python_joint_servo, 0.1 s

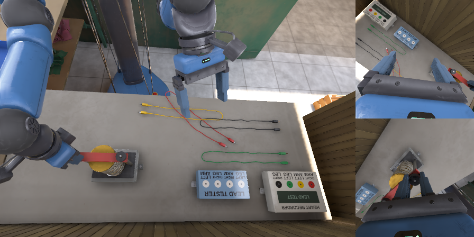R joints 1 45 59 0 -104 -131, 680 -223 265, 0 0 -100, -77 -64 0, 28. L joints -12 35 101 -13 -102 -164, 685 140 425, 58 10 -81, 18 -98 1, 94. Torso joints 833. Camera 835 -9 780, -33 20 -92, 29 95 10
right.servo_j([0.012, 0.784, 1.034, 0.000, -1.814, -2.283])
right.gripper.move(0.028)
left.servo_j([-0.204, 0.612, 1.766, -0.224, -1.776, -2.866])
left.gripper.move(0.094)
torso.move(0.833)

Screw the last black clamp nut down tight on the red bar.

right.servo_j([0.012, 0.784, 1.034, -0.002, -1.815, -1.813])
right.gripper.move(0.001)
